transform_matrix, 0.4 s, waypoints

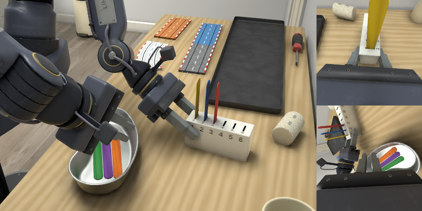R 479 -194 106, 30 64 -71, -29 -64 -71, 12. L 585 -57 41, 82 -12 -56, -14 -99 0, 44. Camera 687 -674 494, -24 80 -54, 96 29 0
right matrix: 0.906 -0.295 0.302 0.479 -0.422 -0.644 0.638 -0.194 0.007 -0.706 -0.709 0.106; gripper: 0.012
left matrix: 0.556 -0.143 0.819 0.585 -0.083 -0.990 -0.117 -0.057 0.827 -0.003 -0.562 0.041; gripper: 0.044

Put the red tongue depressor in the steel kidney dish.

right matrix: 0.935 0.161 0.316 0.516 -0.121 -0.692 0.711 -0.179 0.334 -0.703 -0.628 0.126
left matrix: 0.555 -0.143 0.819 0.585 -0.083 -0.990 -0.117 -0.057 0.828 -0.004 -0.561 0.041; gripper: 0.034
